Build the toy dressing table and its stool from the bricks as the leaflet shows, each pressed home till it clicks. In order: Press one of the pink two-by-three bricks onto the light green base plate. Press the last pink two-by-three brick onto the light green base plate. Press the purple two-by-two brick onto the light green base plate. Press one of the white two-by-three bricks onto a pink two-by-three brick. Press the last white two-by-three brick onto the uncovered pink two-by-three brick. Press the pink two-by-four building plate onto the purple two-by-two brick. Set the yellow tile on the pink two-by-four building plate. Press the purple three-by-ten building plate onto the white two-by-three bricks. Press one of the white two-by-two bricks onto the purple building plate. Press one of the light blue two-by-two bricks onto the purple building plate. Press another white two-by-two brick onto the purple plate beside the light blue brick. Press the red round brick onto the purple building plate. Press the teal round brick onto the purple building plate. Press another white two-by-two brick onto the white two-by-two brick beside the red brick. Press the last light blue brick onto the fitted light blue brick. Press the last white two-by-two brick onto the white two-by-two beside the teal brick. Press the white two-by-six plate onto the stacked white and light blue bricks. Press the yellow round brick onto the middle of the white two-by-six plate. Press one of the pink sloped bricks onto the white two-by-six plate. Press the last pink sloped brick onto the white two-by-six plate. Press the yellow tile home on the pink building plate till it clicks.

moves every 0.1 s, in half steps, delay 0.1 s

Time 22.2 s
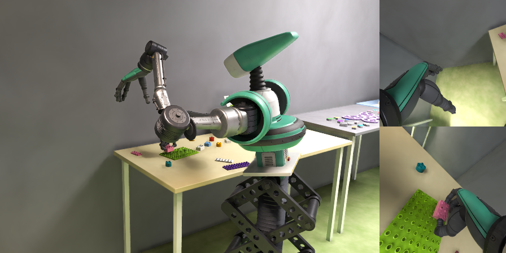C515 R472672748500600499429499430027t517518607i516575608m506545563r490542556l478542551e561622733 L448575609500600499592500460096t515512623i521394624m504394625r487393622l472396602e488583537

R500502500501524502500
R503502501500532500500
R503500501500538500500
R503500501500540500500
R502502499498540501500
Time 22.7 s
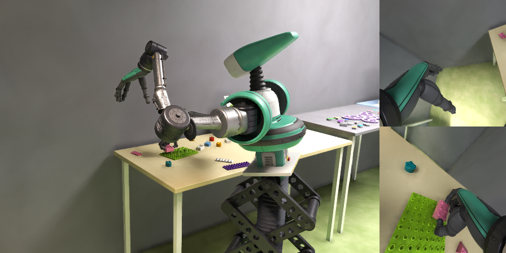C515 R473672749499600500414499450027t517518607i516575608m506545563r490542556l478542551e569626734 L448575609500600500592500460096t515512623i521394624m504394625r487393622l472396602e488583537

R502502499499540503500
R502502499499542503500
R501502502500542500500
R500502500500542500500
R502502499500540500500t499513496r500501500
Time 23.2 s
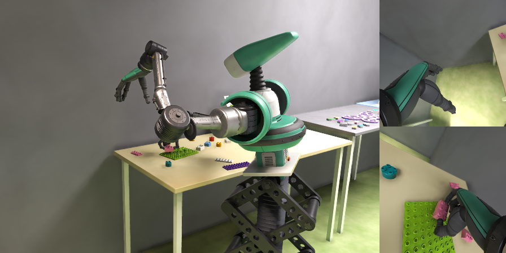C515 R473672748498600500402498480027t517518607i516575608m506545563r490542556l478542551e578629735 L448575609500600499592500460096t515512623i521394624m504394625r487393622l472396602e488583537

R502502499500540500500
R503502501500542500500
R502502499501542502500
R502502499499542503500
R502502499498540501500
